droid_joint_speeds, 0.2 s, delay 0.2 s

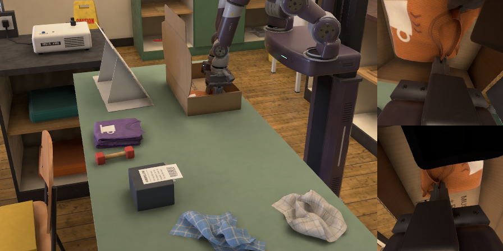R joints -20 31 37 98 48 0 -118, 428 -52 32, 21 9 -97, 98 -1 21, 4. L joints -19 51 3 110 -4 13 -67, 434 65 34, 5 0 -100, -100 -1 -5, 3. Torso joints 738. Base. Camera 984 1673 815, -23 -86 -47, -96 26 -1

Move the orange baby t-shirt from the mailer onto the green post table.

[0.00, -0.07, 0.00, 0.04, -0.01, 0.00, 0.01, 0.94, -0.04, -0.08, 0.02, 0.06, -0.29, -0.07, 0.32, 0.95, 0.000, 0.000, 0.000, 0.00]
